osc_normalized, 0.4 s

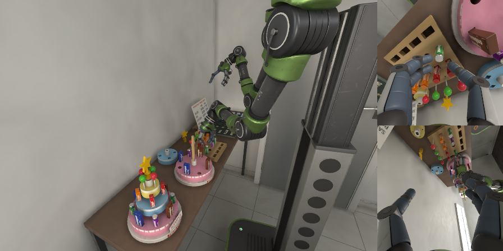R 410 -440 1262, 31 53 -79, -87 50 0, 100, tips 0 -59 146, 12 58 147, -12 58 147. L 419 -176 935, 6 -7 -100, 75 66 0, 29, tips 0 23 145, 12 -22 147, -12 -23 147. Base. Camera 172 773 1514, 32 -85 -42, -94 -34 -5

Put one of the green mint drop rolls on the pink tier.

[0.000, 0.000, 0.000, 0.000, 0.000, 0.000, -0.59, 0.000, 0.000, 0.000, 0.000, 0.000, 0.000, 0.000, 0.000, 0.000, -0.001, 0.001, -0.043, 0.000, 0.000, 0.000, 0.54, 0.000, 0.000, 0.000, 0.000, 0.000, 0.000, 0.000, 0.000, 0.000, 0.000, 0.000, 0.000]
